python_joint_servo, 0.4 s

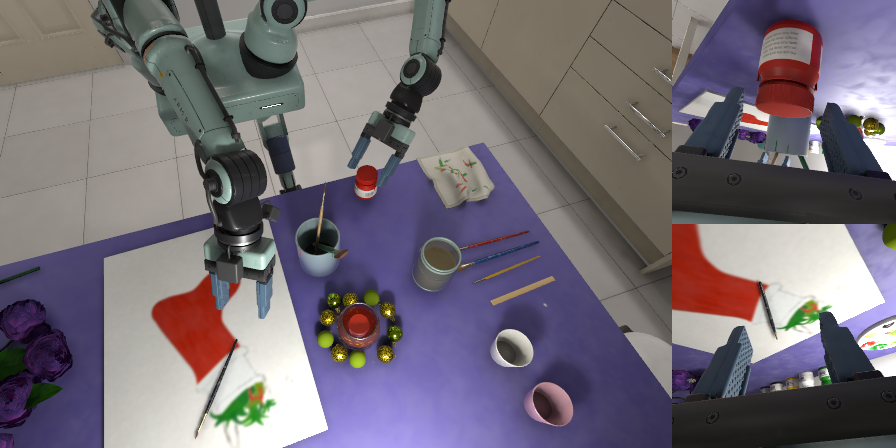R joints -33 58 -30 58 -24 46 61, 595 -65 121, 45 -23 -86, 50 86 2, 62. L joints 82 45 72 115 -26 29 -70, 362 245 74, 38 -60 -71, 85 53 0, 70. Torso joints 289. Camera 826 25 690, -49 16 -85, 31 95 0
right.servo_j([-0.582, 1.020, -0.516, 1.006, -0.425, 0.799, 1.067])
right.gripper.move(0.062)
left.servo_j([1.430, 0.794, 1.258, 2.012, -0.456, 0.500, -1.216])
left.gripper.move(0.070)
torso.move(0.289)

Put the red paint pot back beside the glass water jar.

right.servo_j([-0.365, 1.169, -0.457, 0.740, -0.399, 0.778, 0.915])
